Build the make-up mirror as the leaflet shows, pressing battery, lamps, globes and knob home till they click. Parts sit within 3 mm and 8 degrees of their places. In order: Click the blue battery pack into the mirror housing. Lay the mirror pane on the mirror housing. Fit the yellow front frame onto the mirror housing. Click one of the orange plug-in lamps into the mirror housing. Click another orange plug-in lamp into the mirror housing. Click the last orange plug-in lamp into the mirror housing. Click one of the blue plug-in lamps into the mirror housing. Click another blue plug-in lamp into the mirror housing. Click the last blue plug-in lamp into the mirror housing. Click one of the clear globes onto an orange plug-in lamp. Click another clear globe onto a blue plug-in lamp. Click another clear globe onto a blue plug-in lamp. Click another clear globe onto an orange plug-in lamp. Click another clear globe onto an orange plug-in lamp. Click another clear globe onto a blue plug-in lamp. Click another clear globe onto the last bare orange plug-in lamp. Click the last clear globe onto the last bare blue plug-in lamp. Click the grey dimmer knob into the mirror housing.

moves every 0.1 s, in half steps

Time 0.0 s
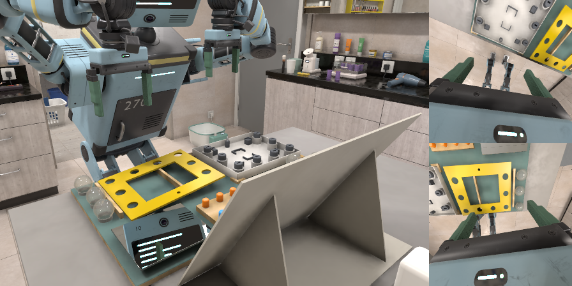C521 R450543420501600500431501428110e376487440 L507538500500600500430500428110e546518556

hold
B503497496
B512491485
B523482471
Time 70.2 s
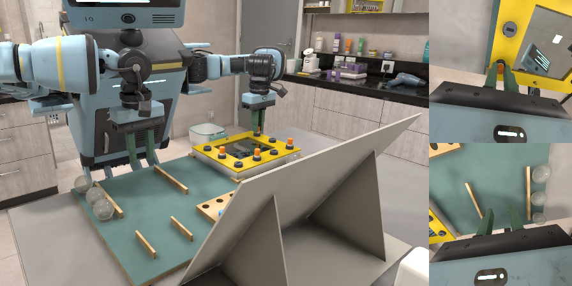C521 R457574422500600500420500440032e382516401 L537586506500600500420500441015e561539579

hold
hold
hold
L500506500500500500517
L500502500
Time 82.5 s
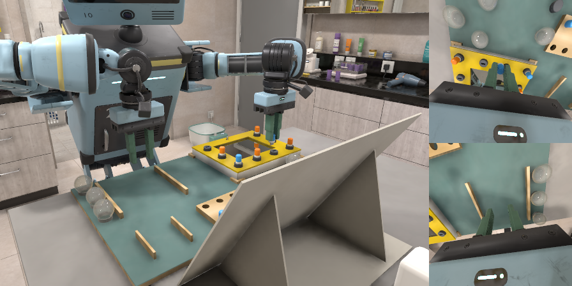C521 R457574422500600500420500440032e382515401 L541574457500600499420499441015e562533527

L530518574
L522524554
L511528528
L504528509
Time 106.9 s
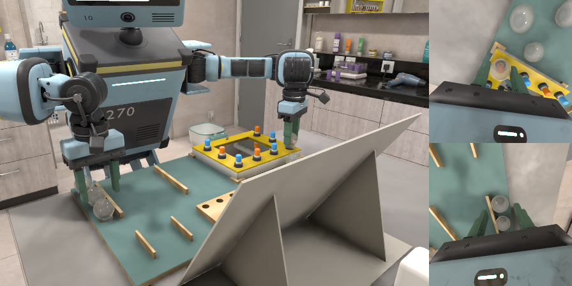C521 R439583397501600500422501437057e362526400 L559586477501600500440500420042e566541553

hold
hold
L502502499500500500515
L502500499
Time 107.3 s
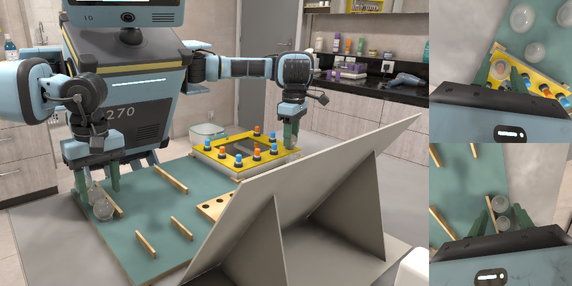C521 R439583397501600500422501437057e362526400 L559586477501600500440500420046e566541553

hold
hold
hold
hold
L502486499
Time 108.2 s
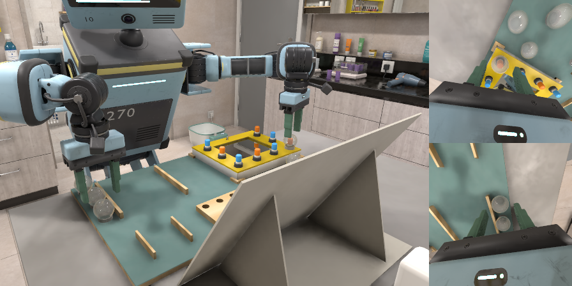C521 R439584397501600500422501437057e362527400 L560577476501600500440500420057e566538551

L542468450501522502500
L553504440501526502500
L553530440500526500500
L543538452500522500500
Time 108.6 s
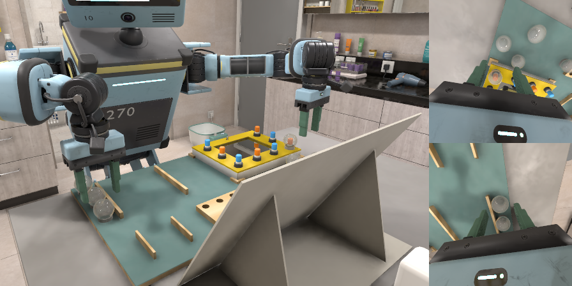C521 R439584397501600500422501437057e362526400 L570575464500600500427500432057e565537539

L531540466500516500500
L518538480499508498500
L507532491
L502520499
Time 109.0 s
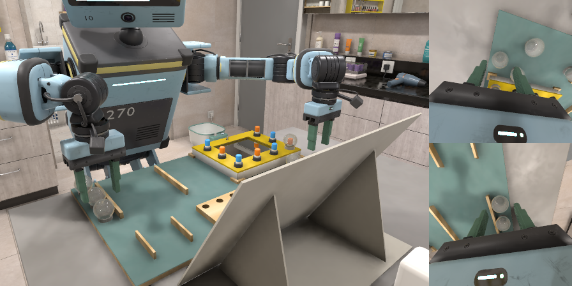C521 R439583397501600500422501437057e362526400 L574583459500600500422500438057e565540535

L501510502
L500504500
hold
L500500500
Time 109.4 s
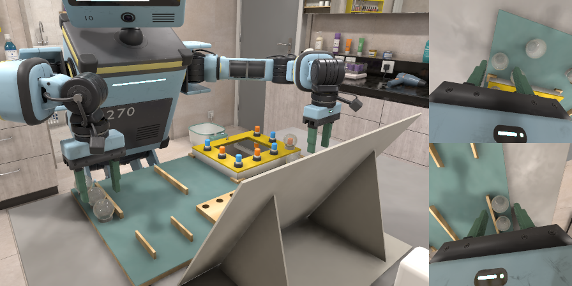C521 R439583397501600500422501437057e362526400 L574584459500600499422500438057e565540535

hold
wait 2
L500510500
L501522502
L501532502
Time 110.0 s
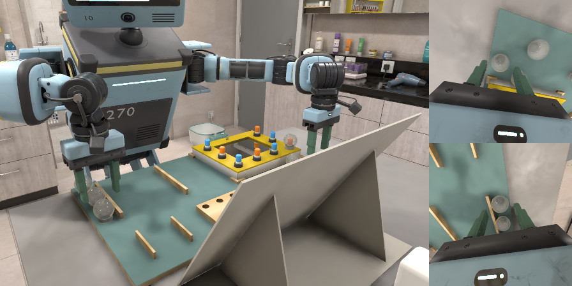C521 R439583397501600500422501437057e362526400 L575587460500600500422500438057e565541535

L500534500
L500532500e501506502
L500526500
L500514500
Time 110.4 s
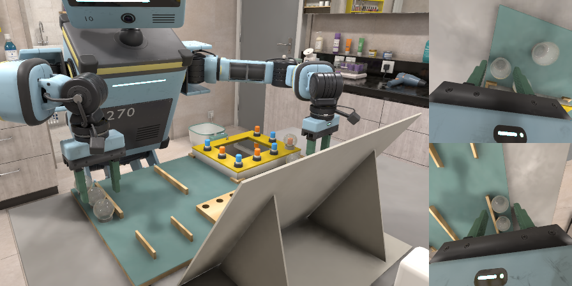C521 R439583397501600500422501437057e362526400 L574593460500600500422500438057e565543536

hold
hold
L500500500500500500474
hold
hold
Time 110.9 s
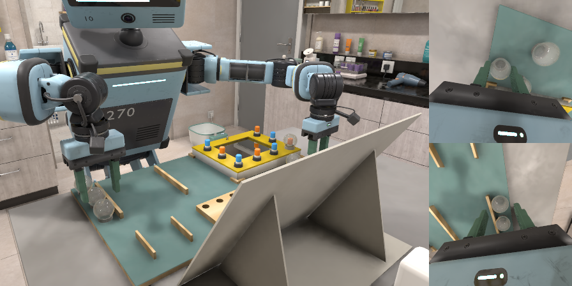C521 R439583397501600500422501437057e362526400 L575594460500600499422500438042e565543536

hold
hold
hold
L500486500
L500466500
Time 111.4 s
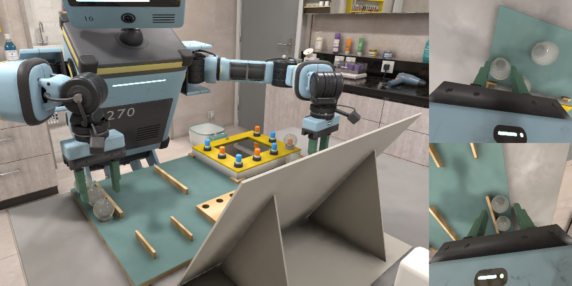C521 R439583397501600500422501437057e362526400 L575592460500600499422500438042e565543536

L498440501
L494424507
L480422525
L464430545e504470537
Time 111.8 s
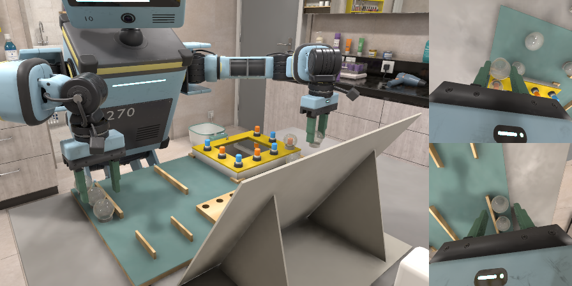C521 R439584397501600500422501437057e362526400 L572576463501600499422500438042e565538537

L450444559
L443458568
L439474574
L438484575
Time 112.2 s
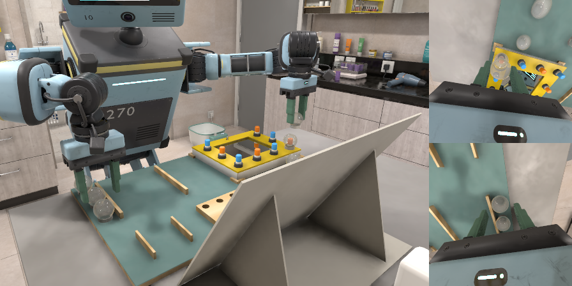C521 R439584397501600500422501437057e362526400 L559568478501600499422500438042e566535550

L439498572
L443510566502502504500
L458522550
L474532532501500502500
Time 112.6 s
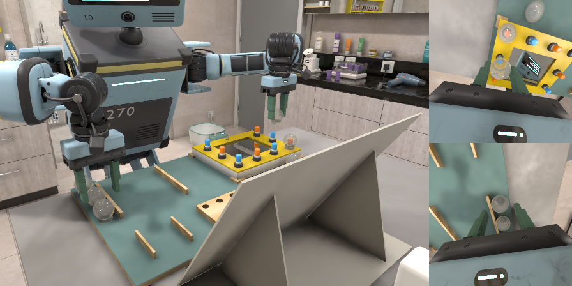C521 R439583397501600500422501437057e362526400 L549571490500600499421500438042e565536562

L487534516
L495528504
L500518500
L500510500
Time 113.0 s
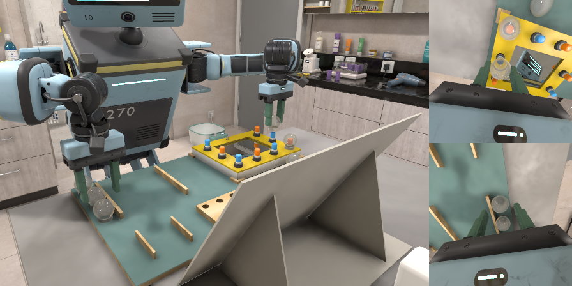C521 R439583397501600500422501437057e362526400 L548576492500600499422500438042e565538565

L500504500
hold
hold
L500510500
L498522501
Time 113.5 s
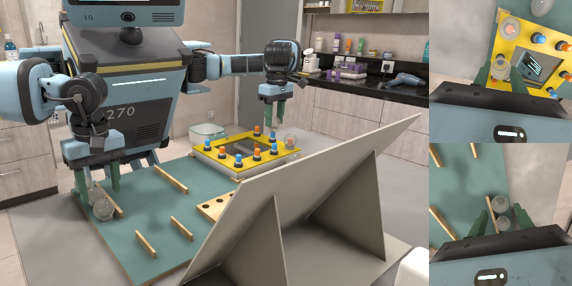C521 R439583397501600500422501437057e362526400 L548577492500600499422500438042e565538565

L498530501
L500532500
L500530500e500500504
L500524500
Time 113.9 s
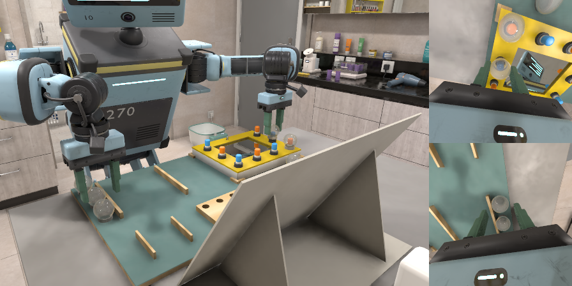C521 R440584397501600500422501437057e362526400 L548584492500600500421500438042e565540566

L500518500
L500518500500500500500
hold
L498508501
hold
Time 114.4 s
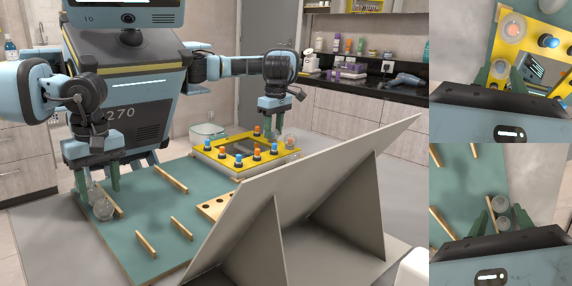C521 R439583397501600500422501437057e362526400 L548586492500600499422500438042e565540566

hold
L500504500500500500515
L502502499
hold
L500498500
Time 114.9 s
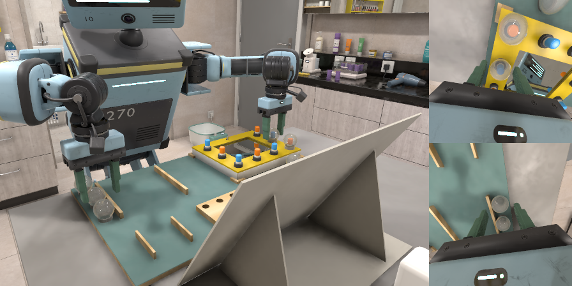C521 R439584397501600500422501437057e362526400 L548586491500600499422500438057e565540566

hold
hold
hold
L500482500
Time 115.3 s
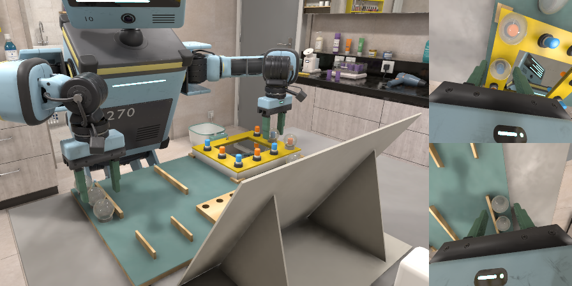C521 R439583397501600500422501437057e362526400 L548586492500600499422500438057e565540566

L501462497
L503436490
L509424479
L519442447
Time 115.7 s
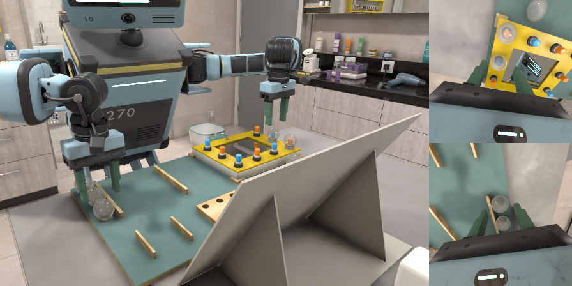C521 R439583397501600500422501437057e362526400 L549572488500600499422500438057e565537562

L533474416
L541496399e503490406
L542506397e497492408
L541512399e492498406
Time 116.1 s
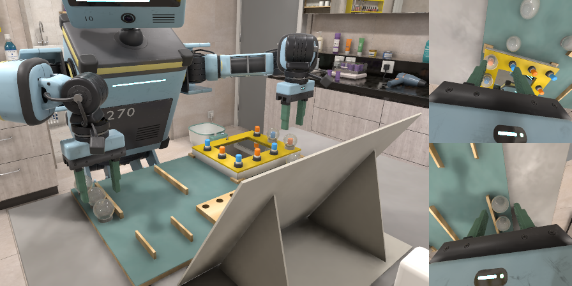C521 R439584397501600500422501437057e362526400 L558571467500600500421500438057e566535543

L539518400e487498408
L541522399
L540528402499500498500
L533536417
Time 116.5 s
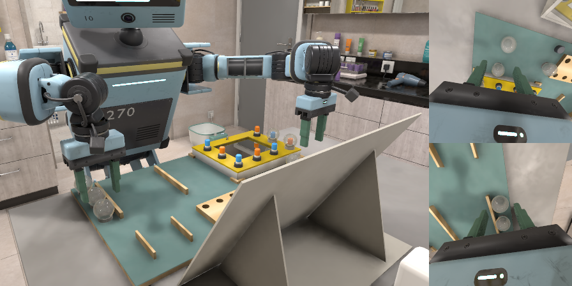C521 R439584397501600500422501437057e362526400 L566576446499600500422500438057e562535523

L528536435
L518538460
L508538484
L503526497
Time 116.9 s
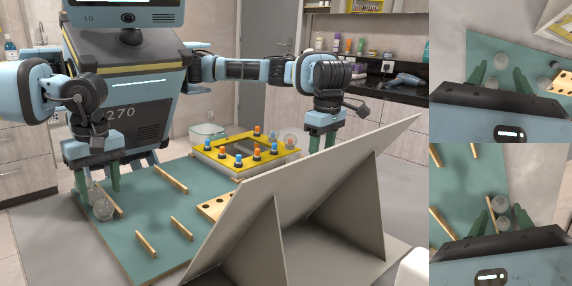C521 R439583397501600500422501437057e362526400 L569583439500600500422500438057e558538514

L500512500
L500504500
hold
hold
hold
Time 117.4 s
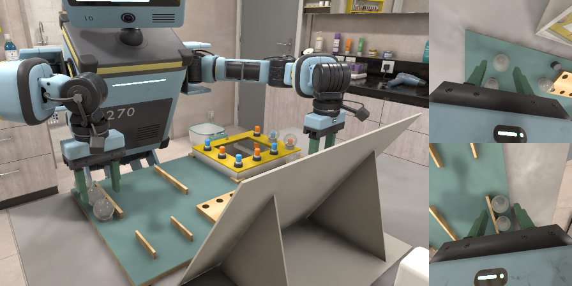C521 R439583397501600500422501437057e362526400 L569584439500600500422500438057e558539514

L496510502
L493520503
L494530502
L498534501
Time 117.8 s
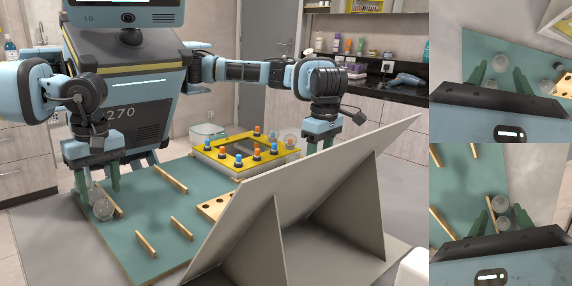C521 R439583397501600500422501437057e362526400 L568588439500600499422500438057e558541515

L498534501
L500526500
L500516500
Le501494502
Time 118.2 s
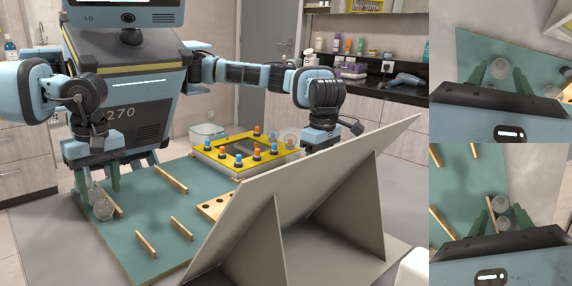C521 R439583397501600500422501437057e362526400 L568594439500600500422500438057e558544515

hold
hold
L500500500500500500474
hold
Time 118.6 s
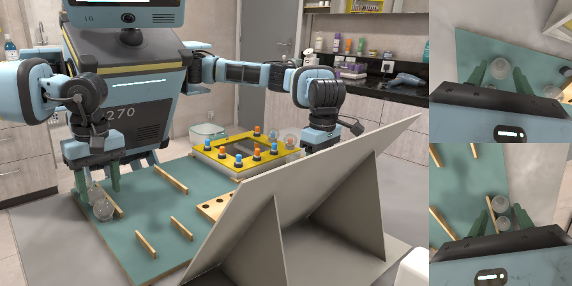C521 R439583397501600500422501437057e362526400 L568594439500600500422500438053e559543515

hold
hold
hold
hold
L500482500
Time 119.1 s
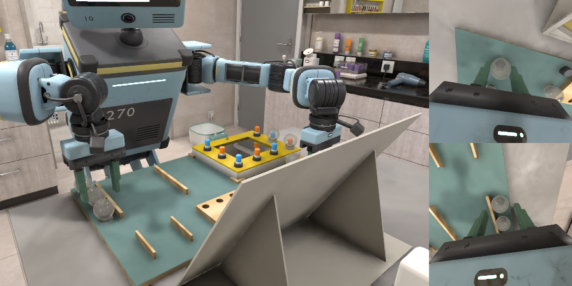C521 R439583397501600500422501437057e362526400 L568593439500600500422500438042e559543515

L497462503
L481444523
L462438545
L448440562
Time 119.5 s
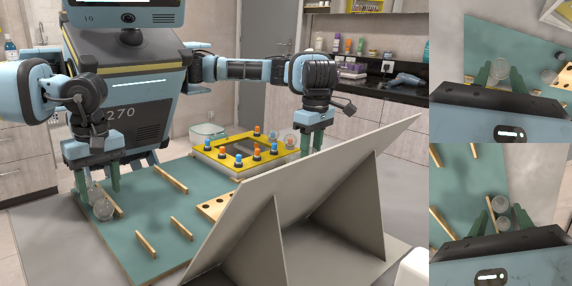C521 R439583397501600500422501437057e362526400 L563581445501600499422500438042e561539520

L439448572
L434458576e517484564
L436466576e513482559
L446480565
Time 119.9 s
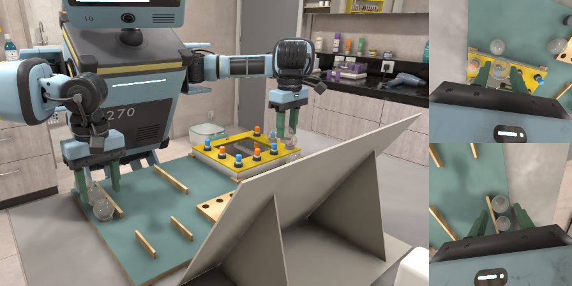C521 R439583397501600500422501437057e362526400 L549573461501600499422500438042e564536533

L458496550
L474514528
L489522511
L499520503
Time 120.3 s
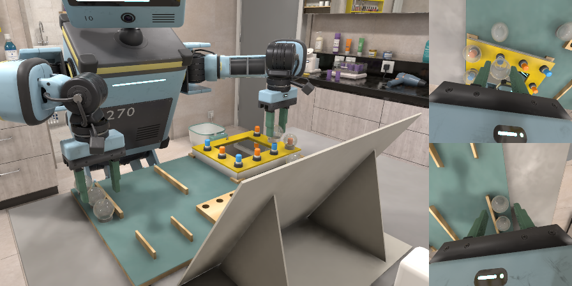C521 R439584397501600500422501437057e362526400 L545576467500600500422500438042e565537539

L500510500
hold
hold
L499510503
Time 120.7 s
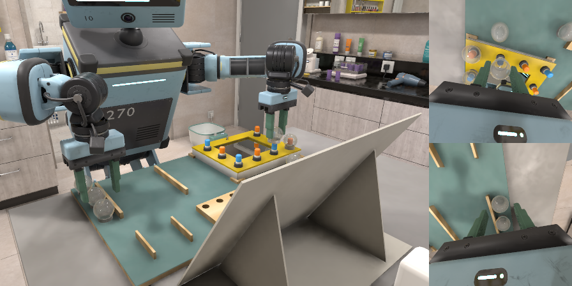C521 R439583397501600500422501437057e362526400 L545576466500600500422500438042e565537539

L499522503497500499500
L499530503
L498532501
L500530500
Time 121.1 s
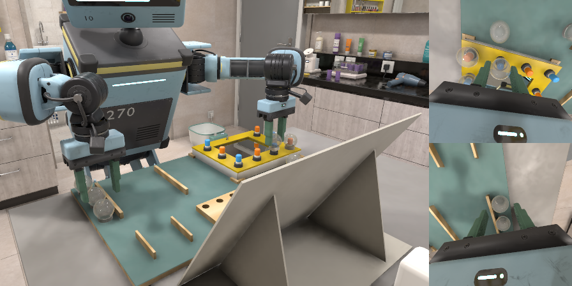C521 R439583397501600500422501437057e362526400 L544583467501600499422500438042e566540540

L500524500
L500520500
L500518500
L500512500
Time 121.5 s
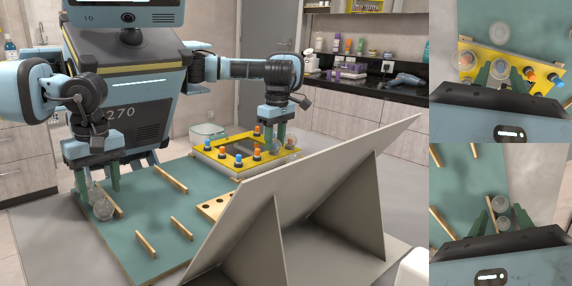C521 R439583397501600500422501437057e362526400 L545586467501600498422500438042e566541540

hold
hold
L500506500501500502515
L500502500
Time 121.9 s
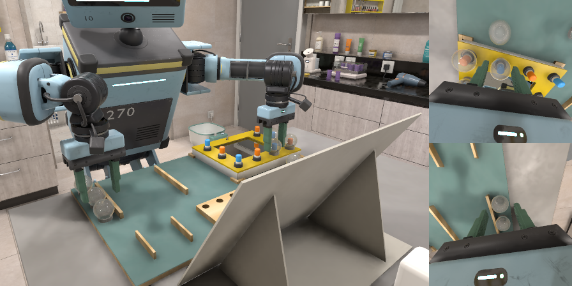C521 R439584397501600500422501437057e362526400 L545587467501600499422500438056e566542540

L501496497500500500500
hold
L500498500
hold
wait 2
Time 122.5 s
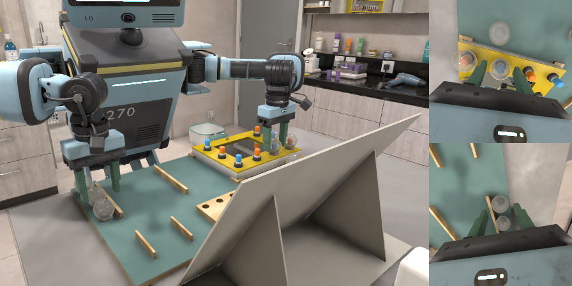C521 R439583397501600500422501437057e362526400 L545586467501600499422500438057e566542540

L500488500
L501472497
L504450494e500474494
L513442490
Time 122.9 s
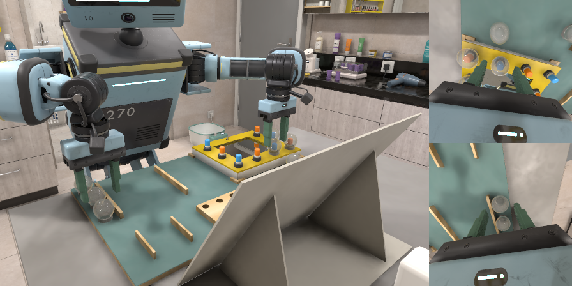C521 R439584397501600500422501437057e362526400 L545580466501600499422500438057e565539539

L533466476
L551502460503500501500
L553524459
L539532469
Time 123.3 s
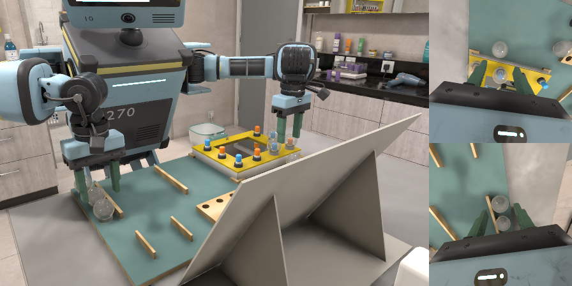C521 R439583397501600500422501437057e362526400 L554578459500600500422500438057e565538534

L521532483
L509530494
L502520499
L500510500
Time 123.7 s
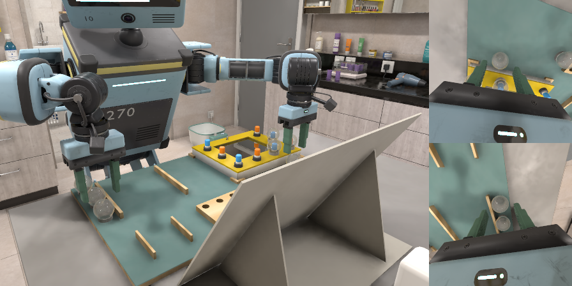C521 R439583397501600500422501437057e362526400 L557584457500600500422500438057e564540532

hold
hold
L501512502
L501522502497500499500
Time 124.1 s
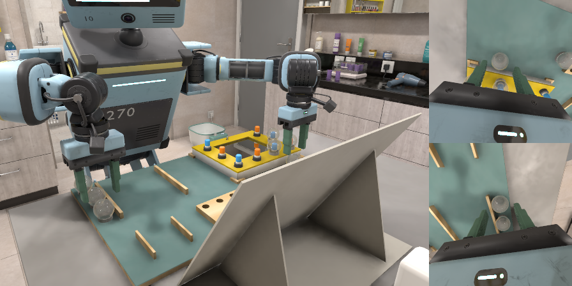C521 R439583397501600500422501437057e362526400 L557585457500600500422500438057e564541533

L501532502
L500534500
L500532500e500506500
L500526500
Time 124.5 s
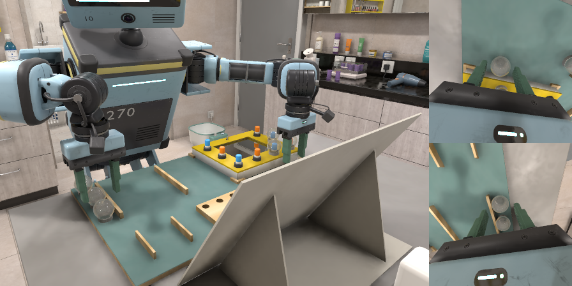C521 R439583397501600500422501437057e362526400 L557592457501600499422500438057e565543534

L500514500
hold
hold
L500500500500500500474
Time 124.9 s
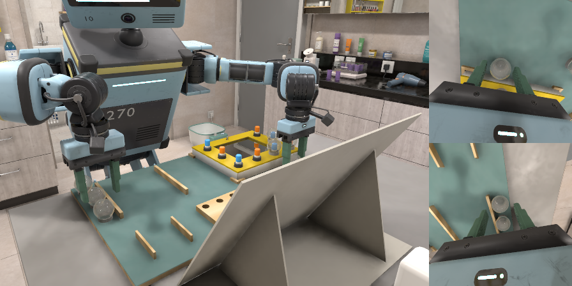C521 R439583397501600500422501437057e362526400 L557594457501600499422500438057e565544534

hold
hold
hold
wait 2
L500484500
